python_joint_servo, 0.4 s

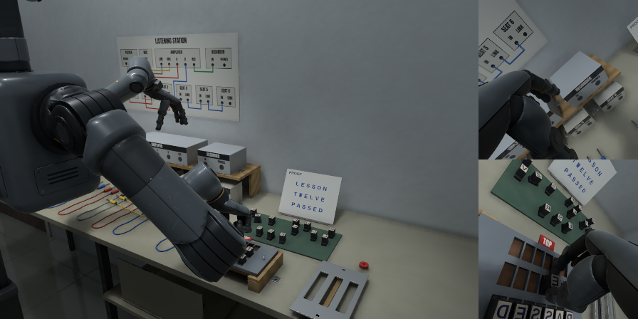R joints 9 53 -49 124 4 -88 69, 444 -236 81, -15 -22 -96, 97 -24 -9, 6, tips 16 30 124, 25 61 125, 6 44 67, -13 41 60. L joints 40 46 -27 121 38 -98 51, 583 168 345, 0 0 -100, -100 0 0, 96, tips 17 13 122, 29 -106 123, 6 -107 125, -18 -107 121. Torso joints 725. Base. Camera -225 -776 607, 75 59 -31, 61 -79 -1
right.servo_j([0.153, 0.917, -0.861, 2.159, 0.077, -1.532, 1.209])
right.gripper.move(0.006)
right.move_thumb(0.016, 0.030, 0.124)
right.move_index(0.025, 0.061, 0.125)
right.move_middle(0.006, 0.044, 0.067)
right.move_ring(-0.013, 0.041, 0.060)
left.servo_j([0.691, 0.804, -0.473, 2.108, 0.666, -1.702, 0.885])
left.gripper.move(0.096)
left.move_thumb(0.017, 0.013, 0.122)
left.move_index(0.029, -0.106, 0.123)
left.move_middle(0.006, -0.107, 0.125)
left.move_ring(-0.018, -0.107, 0.121)
torso.move(0.725)
base.move(0.000, 0.000, 0.000)

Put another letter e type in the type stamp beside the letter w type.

right.servo_j([0.076, 0.952, -0.817, 2.179, 0.055, -1.403, 1.259])
right.gripper.move(0.000)
right.move_thumb(0.018, 0.036, 0.122)
right.move_index(0.025, 0.055, 0.123)
right.move_middle(0.006, 0.044, 0.068)
left.servo_j([0.692, 0.804, -0.474, 2.111, 0.665, -1.705, 0.887])
